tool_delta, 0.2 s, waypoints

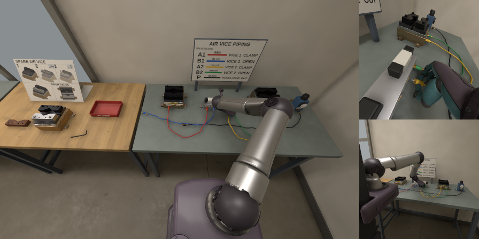R 344 805 649, 2 94 35, 100 0 -7, 2, tips 18 34 106, 18 58 108, 6 45 63, -11 43 56, -22 42 51. Base. Head 2 54. Camera 821, 0 81 59, 100 0 0

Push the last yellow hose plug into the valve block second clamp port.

R511500504499500502498t501506497i501494497m500500500r501499501l500500500 B500500500 E497500
